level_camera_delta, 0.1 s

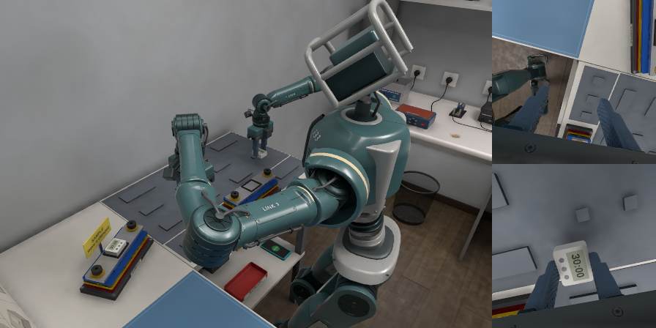R 67 784 1336, 0 100 0, 64 0 77, 39. L -125 599 766, 0 100 0, -79 0 61, 63. Base. Camera 849, 1 54 84, 100 -2 0

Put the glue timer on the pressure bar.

R497466477501488499496 L500500500 B500500500
